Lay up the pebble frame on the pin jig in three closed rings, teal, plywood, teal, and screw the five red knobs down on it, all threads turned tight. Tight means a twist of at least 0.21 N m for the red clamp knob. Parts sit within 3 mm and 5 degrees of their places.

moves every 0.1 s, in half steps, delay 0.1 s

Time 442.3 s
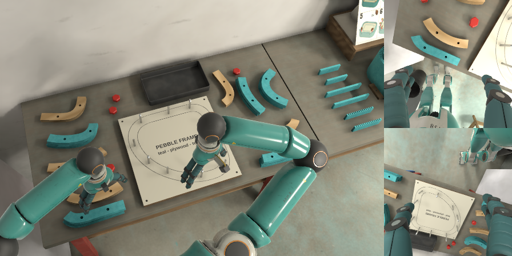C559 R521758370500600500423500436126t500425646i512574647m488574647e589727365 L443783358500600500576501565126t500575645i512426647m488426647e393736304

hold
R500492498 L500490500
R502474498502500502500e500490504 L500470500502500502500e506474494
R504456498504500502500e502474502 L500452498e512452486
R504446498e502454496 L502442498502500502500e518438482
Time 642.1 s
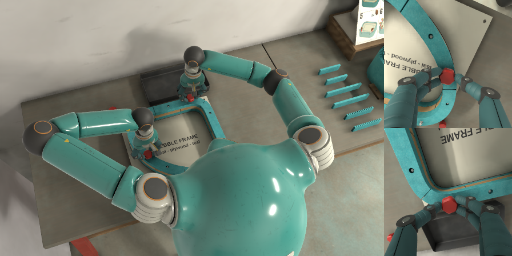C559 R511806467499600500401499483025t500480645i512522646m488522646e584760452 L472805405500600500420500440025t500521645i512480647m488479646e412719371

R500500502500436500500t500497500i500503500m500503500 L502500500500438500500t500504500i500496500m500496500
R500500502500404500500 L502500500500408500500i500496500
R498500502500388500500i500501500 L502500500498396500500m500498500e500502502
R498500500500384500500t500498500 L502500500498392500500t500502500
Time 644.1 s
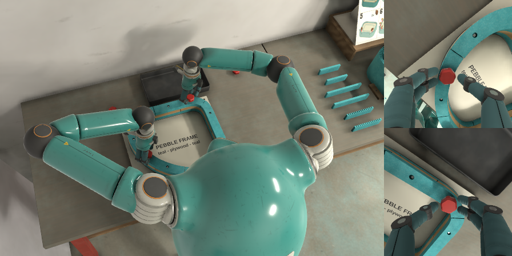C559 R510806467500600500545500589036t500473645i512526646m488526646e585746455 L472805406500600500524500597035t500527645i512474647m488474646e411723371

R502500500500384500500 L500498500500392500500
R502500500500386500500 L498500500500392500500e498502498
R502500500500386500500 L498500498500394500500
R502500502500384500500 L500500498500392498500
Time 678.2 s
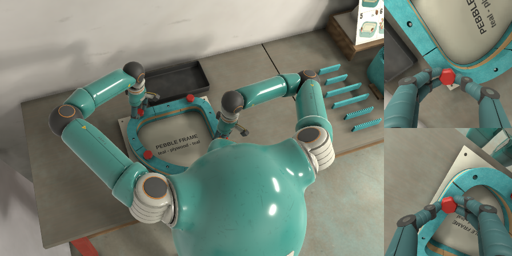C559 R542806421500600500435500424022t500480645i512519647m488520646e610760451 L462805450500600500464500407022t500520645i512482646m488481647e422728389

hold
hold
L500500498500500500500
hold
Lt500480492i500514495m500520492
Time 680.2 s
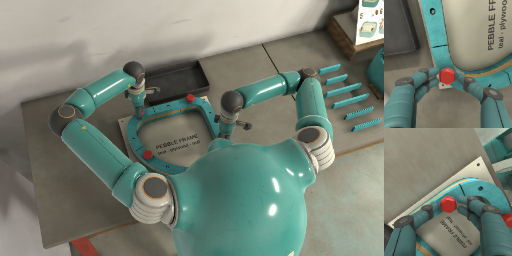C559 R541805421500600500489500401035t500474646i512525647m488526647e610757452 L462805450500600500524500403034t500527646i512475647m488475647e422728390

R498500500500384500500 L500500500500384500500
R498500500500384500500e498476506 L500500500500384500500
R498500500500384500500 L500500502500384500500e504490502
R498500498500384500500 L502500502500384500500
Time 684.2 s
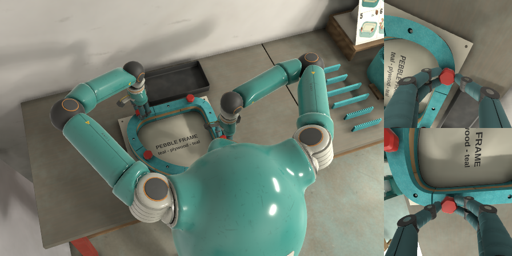C559 R541806420500600500467500594022t500480646i512519647m488520647e608742455 L462805450500600500437500577022t500520645i512481646m488481646e424722391

R498500500500612502500 L500500500500614502500
R498500500500612500500 L500500500500614500500
R498500500500614500500 L500500500500614500500
R500500500500614500500e500510500 L500500500502614500500e498500498
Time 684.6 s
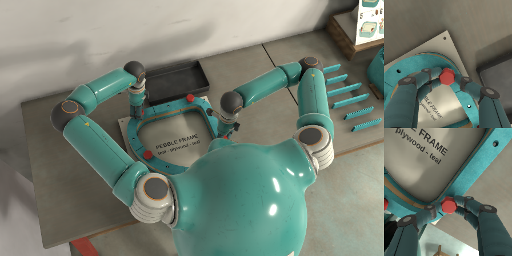C559 R541806421500600500559500581022t500480646i512519647m488520647e608746455 L462805450500600500529501596022t500520645i512481646m488481646e424725391

R500500500500612500500 L500500500502614500500
R500500500500612500500 L500498500500614500500
R500500500500612500500 L500498500500614500500
R500500500502612500500 L500500500502614500500
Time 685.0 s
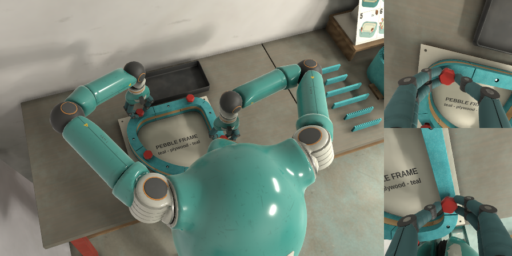C559 R541806421500600500600500508022t500481646i512519647m488520647e609749454 L462805450500600500592500540022t500520645i512481646m488481646e423726391

R500500500502614500500 L498498500502614500500
R502500500500614502500 L498498500500614500500e500498498
R502500500500612502500 L498500500500614500500
R502500500500612500500 L500500500500614500500
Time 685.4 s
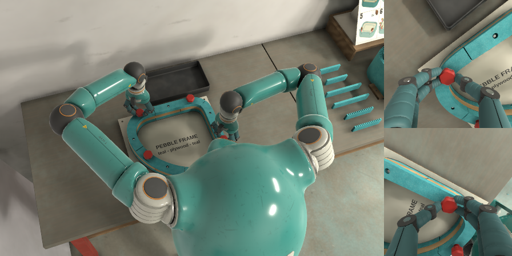C559 R541806421500600500571500430022t500481646i512519647m488520647e609754453 L462805450500600500590500456022t500520645i512481646m488481646e423727390

R502500498500612500500 L498498500500612500500
R502500498502612500500 L498498500500612500500
R502500498500614500500e498516498 L498500500500614500500
R502500498500614500500 L498500500500614500500e498498500
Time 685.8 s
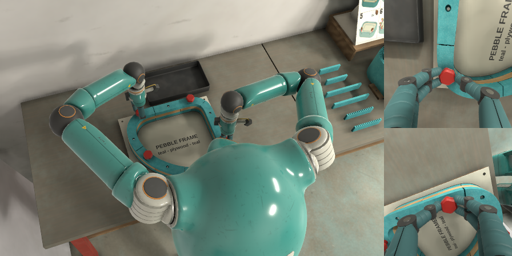C559 R541806421500600500494500400022t500480646i512519646m488520647e610758452 L462805450500600500525500403022t500520645i512481646m488481646e422728390

R502500498500604500500 L498498500500606500500
R500500500500564500500 L500498500500566500500
R500500500502522500500 L500500500500524500500
R500500500502504500500
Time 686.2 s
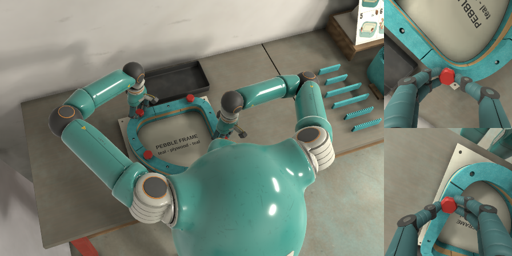C559 R542806421500600499430499428022t500481646i512519646m488520647e610761451 L462805450500600500456500410022t500520645i512481646m488481646e422728389

hold
Rt500517493i500487496m500486495 Lt500485495i500512496m500513496
R500500500500498500500t500506498i500496499m500495499 L500498500500498500500t500495499i500504499m500505499
R500500500500494500500t500499500i500501500m500501500 L500498500500494500500t500501500i500499500m500499500
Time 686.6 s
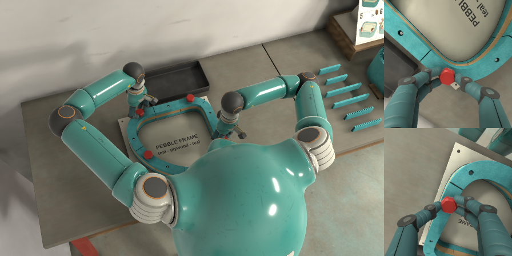C559 R542806421499600500429500429022t500480646i512519647m488520647e610762451 L462805450500600500454500411022t500520645i512481646m488481647e422728389

R500500500500486500500t500498500i500502500m500502500 L500500500500484500500t500502500i500498500m500498500
R500500500500472498500t500497500i500503500m500503500 L500500500500470500500t500503500i500497500m500497500
R500500502500436498500t500496500i500504500m500504500 L502500500500436500500t500504500i500496500m500496500
R498500502500402500500t500495500i500505500m500506500 L502500500500402500500t500504500i500495500m500496500
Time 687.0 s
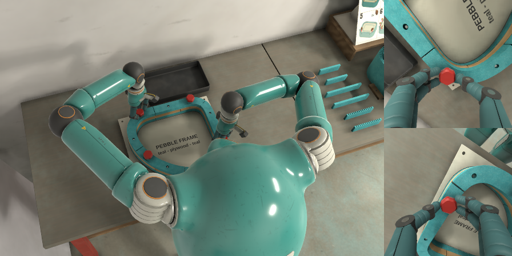C559 R542806421500600500443500418028t500477646i512522647m488523647e609761451 L462805450500600500472500404028t500523645i512478647m488478647e422728389

R498500502500388500500m500503500 L502500500500388500500i500497500e502492502
R498500500498386500500 L502500500500384500500
R498500500498386500500 L500500500500384500500
R498500500500384498500e498474506 L500500500500384500500
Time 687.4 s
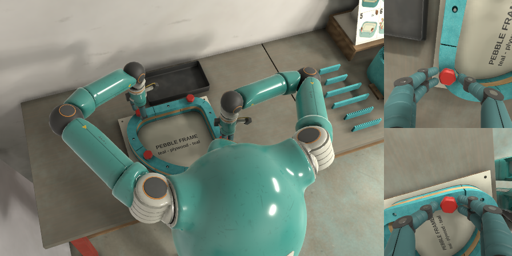C559 R541806421499600500524500403037t500473646i512526647m488526647e610757453 L462805450500600500554500416035t500527645i512474647m488474647e422727390

R498498498500384500500 L500500502500384500500
R498498498500386500500 L502500502500384500500e504490502
R498500498500386500500 L502502500500384498500
R498500500500384500500 L500498502502384500500
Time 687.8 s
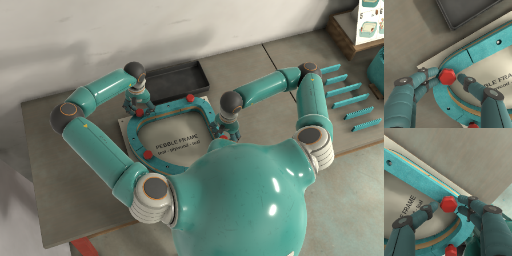C559 R541806421500600500590500456037t500472646i512526647m488526647e609752454 L462805450500600500599500488035t500527645i512474647m488474647e423726390

R498500500500384500500 L498498502500384500500
R500500498500384500500 L500500502500384500500
R502500498500386498500 L498500502500384500500e504490502
R500500498500386498500 L498500500500384500500
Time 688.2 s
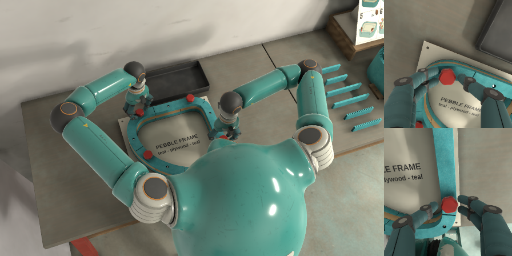C559 R541806421500600500591500542037t500472646i512526647m488526647e609749454 L462805450500600500572500569035t500527645i512474647m488474647e423726391

R500500498500384500500e498478504 L498500500500382500500
R502500498498384500500 L498502500500384498500
R502498500500386500500 L498500500500384500500
R500498500500386500500 L498498500500384500500e504488500
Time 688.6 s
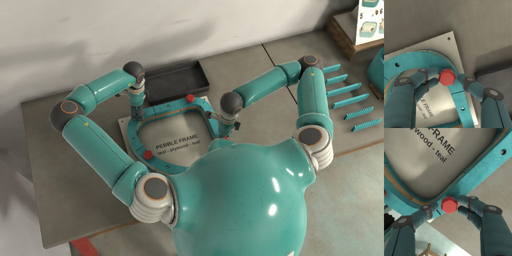C559 R541806420500600500526500597037t500472646i512526647m488526647e608745455 L462805450500600500492500600035t500527645i512474647m488474647e424724391

R502500500500384498500 L500500498500384500500
R502500500500384498500 L500500498500384500500
R502500500500386500500 L500502498500384500500
R502500500500386500500 L500498500500384500500e502486500
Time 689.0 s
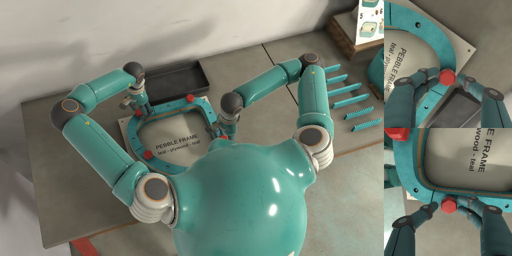C559 R541806420500600500442500582037t500472646i512526647m488526647e608741455 L462805450500600500418500557035t500527645i512474647m488474647e424722391

R502500502500384500500e498480502 L500498500500384500500
R500500502500384498500 L500500498500384500500
R500498502500386498500 L500500498500384500500
R500500500498394500500 L498500498500392498500
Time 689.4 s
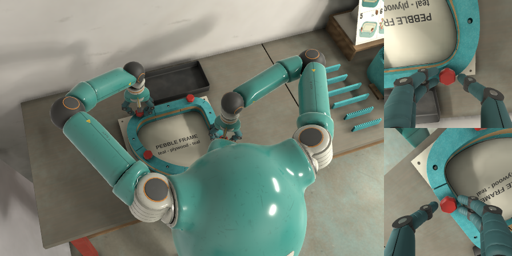C559 R542806421500600501400500508037t500472646i512526647m488526647e608738456 L462805450499600500404499472035t500527645i512474647m488474647e425720391

R500500500498434500500 L500500500500432498500
R500500500500476500500 L500500500500476500500
hold
hold
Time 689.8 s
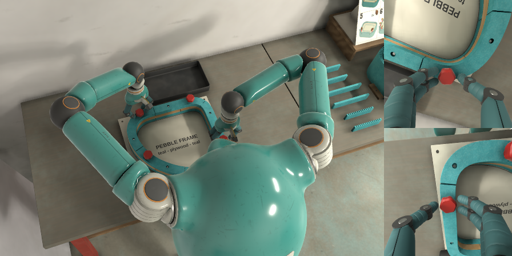C559 R542806421499600500405499467037t500472646i512526647m488526647e608737456 L461805450500600500424500435035t500527645i512474647m488474647e425719391

Rt500505500i500495500m500495500 Lt500496500i500505500m500505500
R500500500500504500500t500506500i500494500m500494500 L500500500500502500500t500495500m500506500
R500500500500506500500t500506500i500494500m500494500 L500500500500506500500t500495500i500505500m500506500
R500500500500510500500t500506500i500494500m500494500 L500500500500512500500t500495500i500506500m500506500
R500500500500528500500t500501500i500494500m500494500 L500500500500528500500t500495500i500501499m500501499
